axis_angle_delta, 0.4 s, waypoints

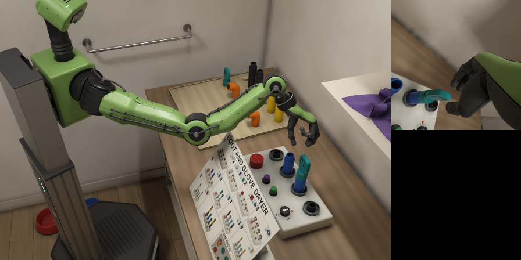R 543 -644 275, -27 -31 -91, 78 -62 -2, 30, tips 15 24 124, 23 70 125, 7 69 126, -10 40 66. Base. Camera -305 -1192 1187, 45 60 -67, 79 -61 -2

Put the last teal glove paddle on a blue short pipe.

position: 0.1 0.1 0.0; rotation: -0.62 0.72 -0.32 0.1; gripper: 3.0; thumb: 0.0 0.0 0.0; index: 0.0 0.0 0.0; middle: 0.0 0.0 0.0; ring: 0.0 0.0 0.0
base: 0.0 0.0 9.8
